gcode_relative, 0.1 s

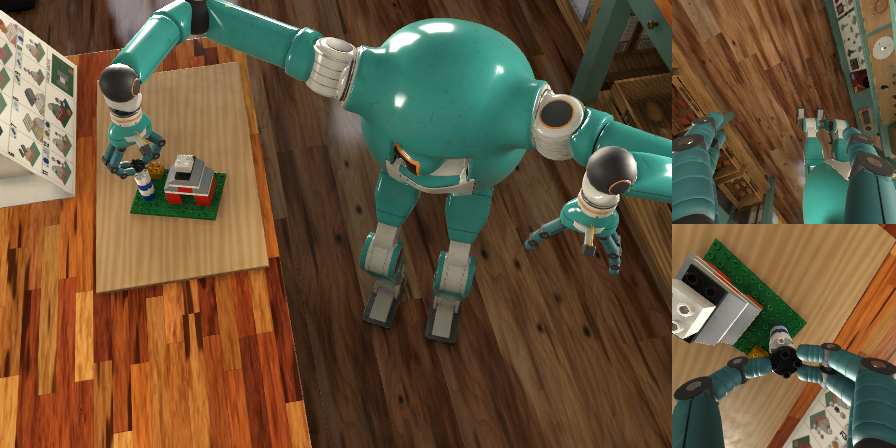R 332 -592 919, 8 -5 -100, 82 -57 10, 23, tips 0 -21 128, 12 20 130, -12 20 131. L 371 296 1032, 1 0 -100, 0 -100 0, 126, tips 0 75 145, 12 -74 147, -12 -74 147. Base. Camera 1152 112 2158, -53 -17 -83, -29 96 -1

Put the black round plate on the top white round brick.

T1 G91 G1 X0.4 Y0.4 Z-2.3 A0.0 B0.0 C0.0 S8.3
